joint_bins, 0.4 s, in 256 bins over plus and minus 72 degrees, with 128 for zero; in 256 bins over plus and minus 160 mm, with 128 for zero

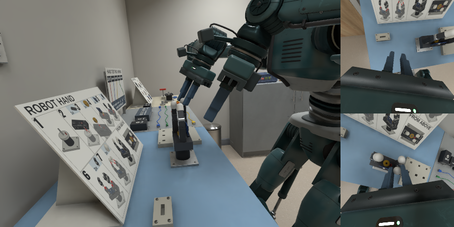R joints 92 10 -88 105 -117 99 55, 458 16 204, 50 -9 -86, 50 -78 37, 20. L joints 78 75 -72 132 -106 73 39, 425 247 206, 47 -17 -86, -34 -94 0, 18. Torso joints 387. Base. Camera 520 631 301, -2 -97 -22, -100 4 -8

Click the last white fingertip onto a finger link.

127 129 127 129 127 127 128 0 128 128 128 128 128 128 128 42 128 128 128 128
